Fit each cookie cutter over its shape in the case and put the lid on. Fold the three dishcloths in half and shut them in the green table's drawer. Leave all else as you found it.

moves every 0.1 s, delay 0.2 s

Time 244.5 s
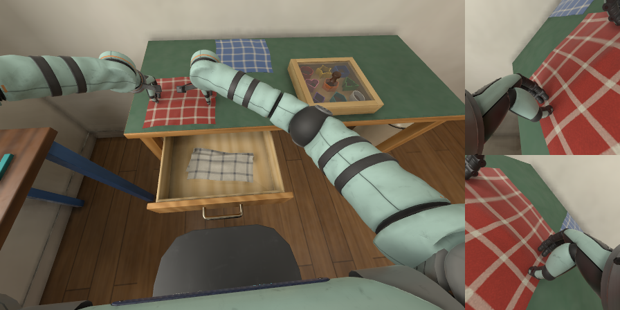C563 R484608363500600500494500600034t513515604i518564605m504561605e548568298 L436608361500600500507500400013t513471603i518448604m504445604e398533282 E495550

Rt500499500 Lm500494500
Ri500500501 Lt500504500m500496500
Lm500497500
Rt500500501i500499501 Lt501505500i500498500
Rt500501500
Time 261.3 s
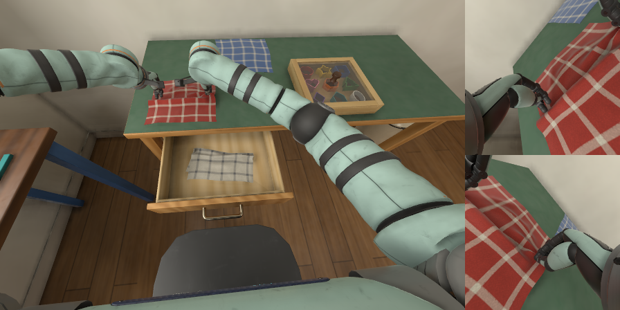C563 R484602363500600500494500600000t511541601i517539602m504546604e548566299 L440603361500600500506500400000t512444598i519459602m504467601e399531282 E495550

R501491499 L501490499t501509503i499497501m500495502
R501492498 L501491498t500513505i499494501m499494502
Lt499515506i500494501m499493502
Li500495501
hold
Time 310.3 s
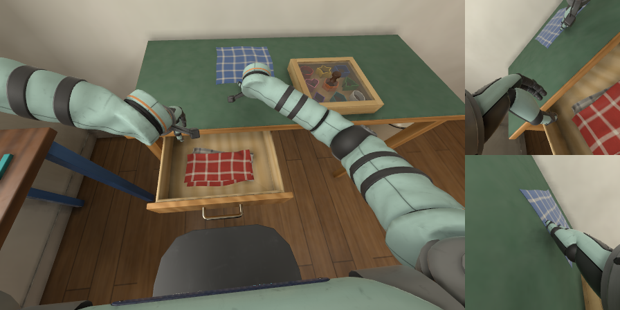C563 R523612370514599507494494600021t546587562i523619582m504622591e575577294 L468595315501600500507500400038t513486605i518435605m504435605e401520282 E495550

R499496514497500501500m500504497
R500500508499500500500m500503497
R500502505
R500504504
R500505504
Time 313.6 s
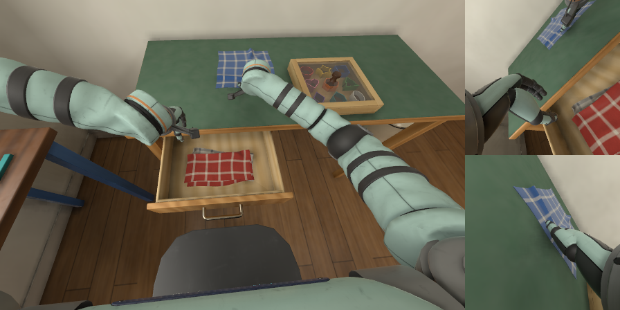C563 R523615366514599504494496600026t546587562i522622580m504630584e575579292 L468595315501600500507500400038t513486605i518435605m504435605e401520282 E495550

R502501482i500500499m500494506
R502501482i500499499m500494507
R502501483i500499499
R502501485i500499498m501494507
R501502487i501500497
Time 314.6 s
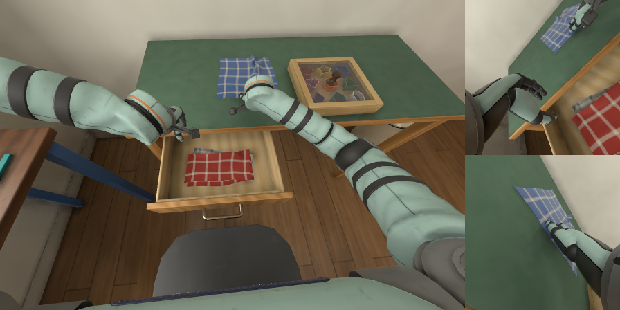C563 R524615353514599504494496600027t546587562i523622577m503631583e581584287 L468595315501600500507500400038t513486605i518435605m504435605e401520282 E495550

R500500498i500497504 Lt500498500
R500497498m501490510 L501499501500500501500t500499500i500501500m500501500
R500494499m501490510 L502499503
R500492499m501491509 L503499504
R501491499m501492507 L503498506t500498500i500502500m500502500
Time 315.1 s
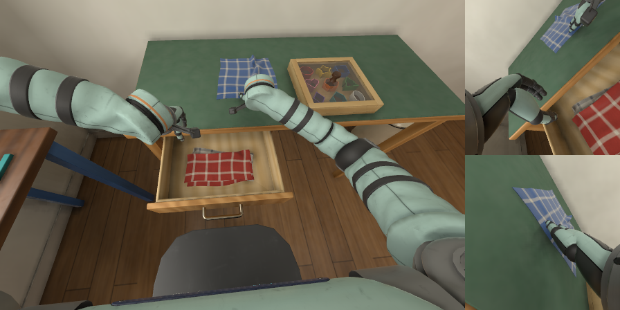C563 R524613353514599504494497600024t546587562i523621581m504626588e581584288 L468595316500600500507500400037t513485605i518436605m504436605e402520282 E495550

R503489502499500501500m500496504 L506498511t500495499i500502500
R505487504499500502500m500499501 L511498516500500501500t500498500
R506485506499500503500m499505495 L514498520e518500511
R507484507498500504500m499507493 L516498523
R508485507498500504500 L516498524t500496499i500503499m500502499
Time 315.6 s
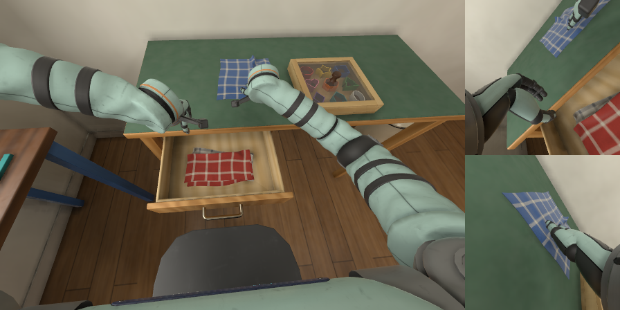C563 R525608355511599502494498600022t546587562i523621581m504622592e582581289 L473595324499600500507500400032t513482605i518438605m504438605e408520286 E495550

R509486507499500503500 L515499524t500499500i500501500m500501500
R510488508500500503500 L515500524m500501500
R511490508499500503500m500501499 L514500524
R512491508499500503500 L514501525
R512491509499500503500 L514501525
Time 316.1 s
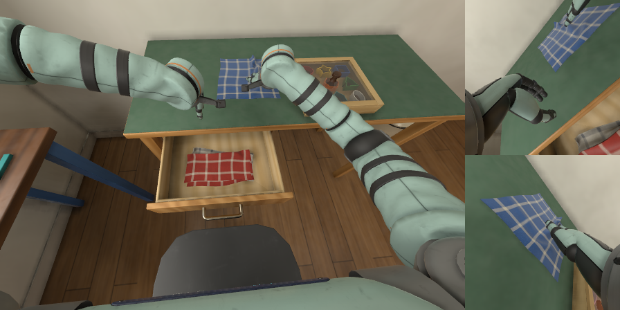C563 R530602360504600500494501600025t546587562i523621581m503628586e585578290 L481595338499600499507499400030t513482605i518439605m504439605e418523291 E495550

R512492509499500502500 L513501525
R511492508500500502500 L512501523
R507494504 L507500513
R502497501500500501500 L502499503
hold
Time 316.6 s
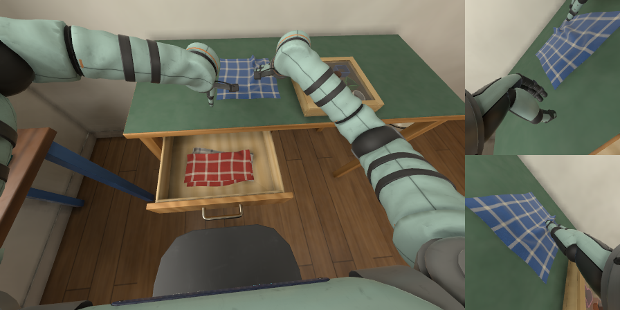C563 R536598364500600499494501600025t546587562i523621581m503629586e588575290 L488597350499600499507499400030t513482605i518439605m504439605e426528294 E495550

hold
hold
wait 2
R499499499
hold
hold
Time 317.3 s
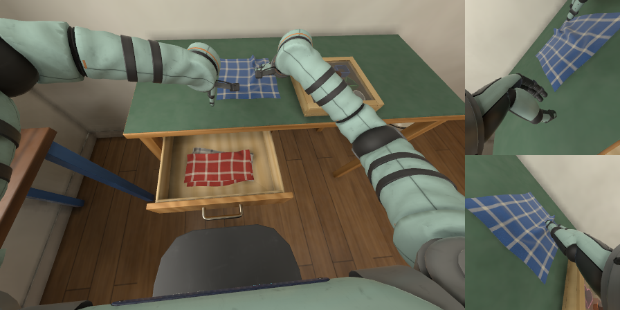C563 R536598365500600498494502600025t546587562i523621581m503629586e588575290 L488597350499600500507500400030t513482605i518439605m504439605e426528294 E495550

hold
Rt503499501i499499502 L500498499
Rt516485510i498492509m500495505
Rt518460525i497484515m500482513
Rt499437537i496477518m500475516
Rt464424533i497478514m500468513
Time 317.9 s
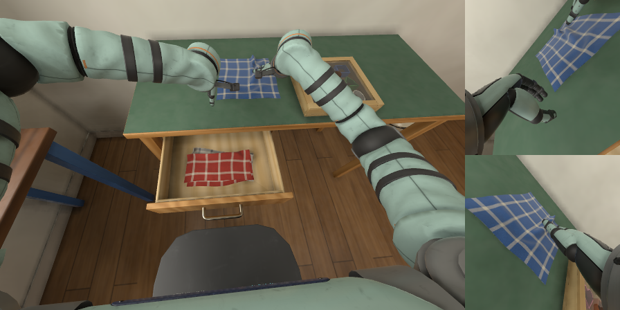C563 R536599365500600498494502600032t561572572i521613589m503622592e587575290 L488597350499600500507500400030t513482605i518439605m504439605e427528294 E495550

Rt454439518i498484509
Rt464466505i499491504
Rt483482498
Rt490492498
R501499500t494505500i500495501m500494500 L501499503
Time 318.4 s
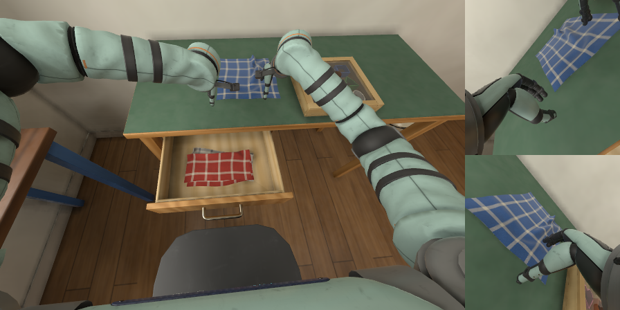C563 R536599365500600498494502600081t517492604i518588605m504590605e588575290 L488597350499600500507500400030t513482605i518439605m504439605e427528294 E495550

R505499502501500500500t497512501i500490501m500488501 L505501511
R508500504502500499500i500489500m500487500 L508502516501501499500
R508500505t500509500m500488500 L509502516
R507500505501500500500i500493499m500488500 L508501516
R507500504502500500500t500503498i500489500m500488500 L507501516
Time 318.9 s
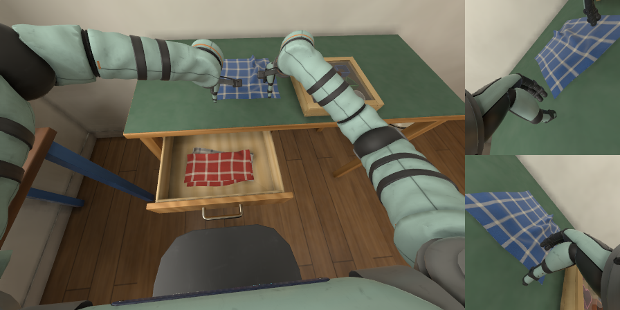C563 R539599367500600500494500600059t513504606i518575606m504576605e589575290 L492598356500600500506500400030t513482605i518439605m504439605e431531295 E495550

R506500503t500507499i500488500m500488500 L506502513502500500500
R505500503501500500500t500511500i500493500m500495500 L504502510
R503501503t500510500i500495500m500496500 L503502507
R503502502t500506499i500495499m500497499 L502503506
R503501502t499500500i500498500m500498500 L502503506
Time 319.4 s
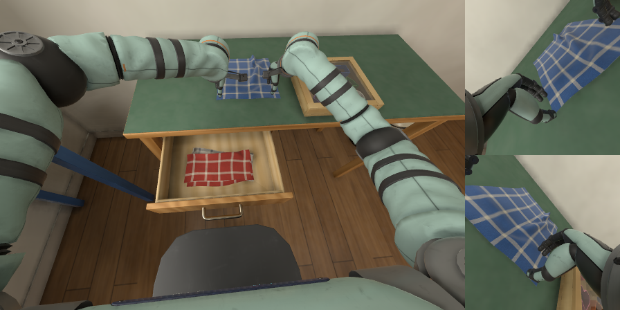C563 R542601369500600502494498600034t513516604i517562605m504562605e590575289 L495600364500600501506501400030t513482605i518439605m504439605e438535296 E495550

R503501502t500501500i500499500 L502502506
R503501502501500500500t501511498i500493498m500497499 L502502506
R503502502t500501500i501500500m500501500 L502503506
R504502502t500499500i500502500m500501500 L502502507
R503502502t499496501i500504501 L502502507
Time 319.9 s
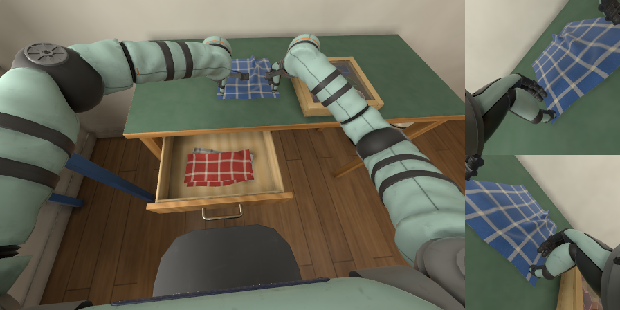C563 R544602371500600502494498600023t513522603i518556604m504559605e590575289 L496602368500600501506501400030t513482605i518439605m504439605e442539297 E495550

R502502502 L501502505
R501502500 L501503501
R500502499 L500503500
R499503499 L499503499
R499504499 L499503498e504502500
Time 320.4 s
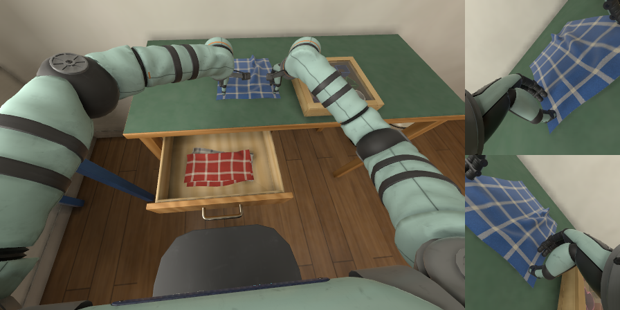C563 R546605372500600502494498600030t513518604i518560605m504561605e590576288 L498605371500600502506502400030t513482605i518439605m504439605e446542297 E495550

R500503499 L499503498e504502500
R500501498 L500502498e503504499
R499500498
L499499498
hold
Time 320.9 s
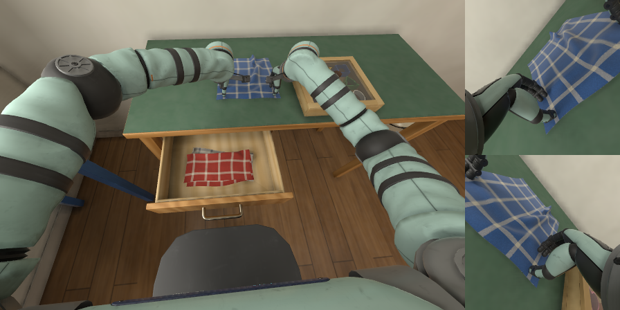C563 R546607372500600502494498600030t513518604i518560605m504561605e590577288 L498607371500600502506502400030t513482605i518439605m504439605e447542296 E495550

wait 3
R499497499
L498498498
R499497499
hold
L499498498
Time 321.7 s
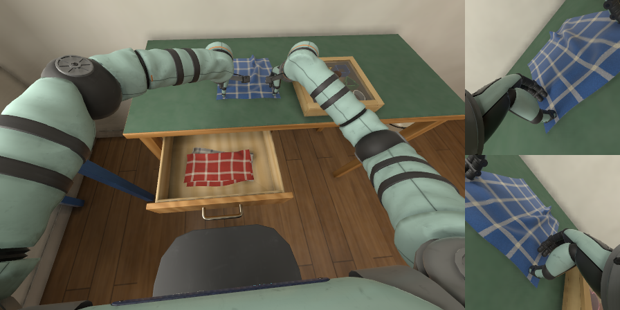C563 R546607372500600502494498600030t513518604i518560605m504561605e590577288 L497607371500600502506502400030t513482605i518439605m504439605e446542296 E495550

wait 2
R499499498
R499501498 L499499498
R499501499
R500501499
R500502499
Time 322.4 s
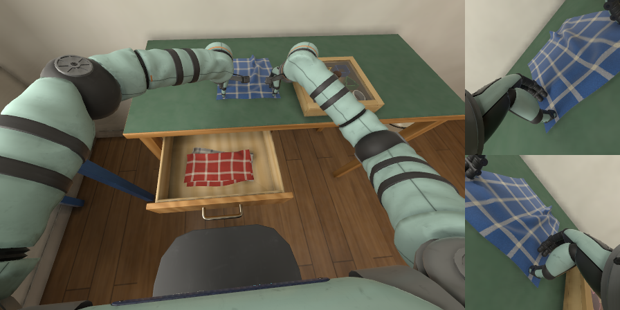C563 R546607372500600502494498600030t512518604i518560605m504561605e590577288 L497607371500600502506502400030t513482605i518439605m504439605e446542297 E495550

L500500499
hold
R500502499 L499499499
R500502497 L499499497
R500501495 L500499495501500500500t500501500
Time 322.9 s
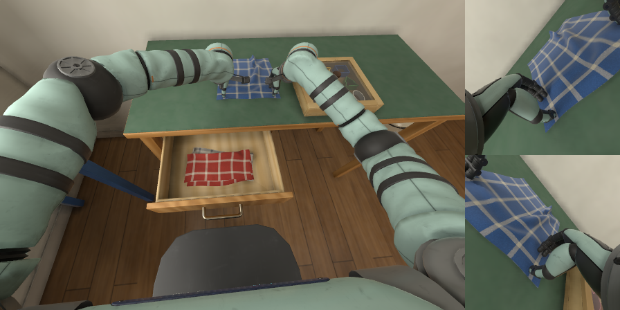C563 R546607373500600502494498600029t512518604i518560605m504561605e590577288 L497607371500600502506502400030t513481605i518439605m504439605e446542297 E495550

R500501493 L500499492
R501501491t501497501 L500499490t500503500
R501501487 L500499487t500504500
R501501485t501493502 L500499485t500505500
R501501484t500491502 L500499484t500506501
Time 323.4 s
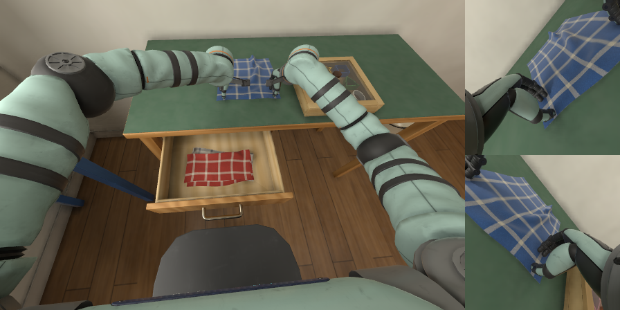C563 R546608369500600503494497600024t513524603i518561605m504561605e592578286 L498607367500600503506503400027t513479604i518439605m504439605e443540297 E495550

R501501484t500489502 L500499484
R502501484t500487502 L501499484t499506501
R502501483t500487501 L500499484
R501501483t500486501 L500500483
R501501484t499486501 L501500483t499506501
